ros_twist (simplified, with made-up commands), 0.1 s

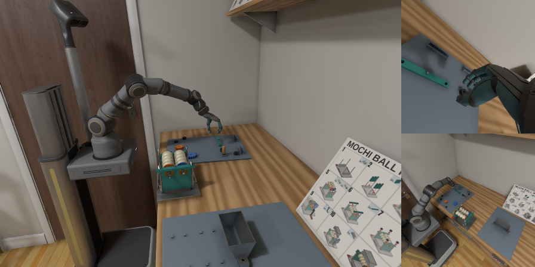R 615 62 926, -3 -1 -100, 94 -35 -2, 28, tips 13 19 105, 20 60 106, 5 60 105. Base. Camera 405 -1125 1391, 11 92 -37, 99 -13 -5

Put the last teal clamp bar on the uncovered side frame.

twist: {linear: {x: 0.082, y: 0.167, z: -0.111}, angular: {x: 0.03, y: -0.04, z: 0.66}}
gripper: {position: 0.028}
thumb: {thumb_x: 0.000, thumb_y: 0.000, thumb_z: 0.000}
index: {index_x: 0.000, index_y: 0.000, index_z: 0.000}
middle: {middle_x: 0.000, middle_y: 0.000, middle_z: 0.000}
cmd_vel: {linear: {x: 0.000, y: 0.000}, angular: {z: 0.00}}
